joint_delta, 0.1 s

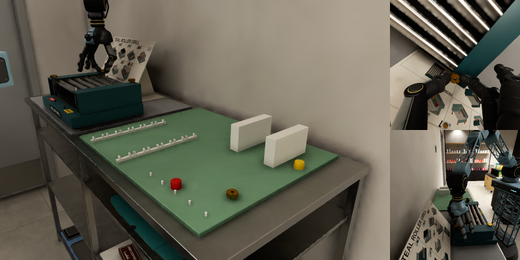R joints 2 47 27 92 -27 47 -68, 756 207 163, 0 0 -100, -25 97 0, 18, tips 0 -21 175, 30 96 176, 0 20 177, -30 100 175. Torso joints 672. Base. Camera -227 -853 384, 81 47 -36, 50 -86 0

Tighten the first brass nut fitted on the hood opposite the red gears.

R497499496499503500511485t500517493i500498501m500473487r500498501 B500500500
